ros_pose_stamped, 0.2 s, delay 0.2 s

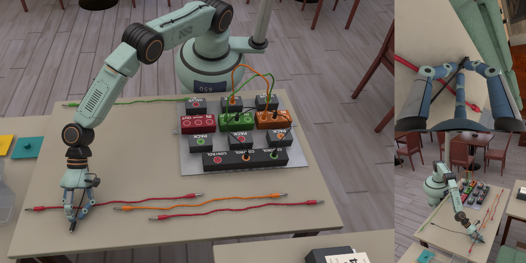R 690 -417 19, 77 -1 -64, 31 -87 38, 18, tips 0 -16 146, 16 9 147, -15 9 147. Base. Camera 1067 -35 884, -65 -1 -76, -3 100 1
pose: {position: {x: 0.6900, y: -0.4171, z: 0.0187}, orientation: {x: 0.877, y: 0.228, z: 0.407, w: 0.112}}
gripper: {position: 0.0184}
thumb: {thumb_x: 0.0000, thumb_y: -0.0160, thumb_z: 0.1460}
index: {index_x: 0.0158, index_y: 0.0089, index_z: 0.1465}
middle: {middle_x: -0.0147, middle_y: 0.0093, middle_z: 0.1469}
base: {forward: 0.0000, left: 0.0000, turn_left: 0.000}

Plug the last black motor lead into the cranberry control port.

pose: {position: {x: 0.6893, y: -0.4184, z: 0.0133}, orientation: {x: 0.878, y: 0.229, z: 0.405, w: 0.112}}
gripper: {position: 0.0029}
thumb: {thumb_x: 0.0000, thumb_y: -0.0078, thumb_z: 0.1472}
index: {index_x: 0.0094, index_y: 0.0056, index_z: 0.1467}
middle: {middle_x: -0.0064, middle_y: 0.0037, middle_z: 0.1470}
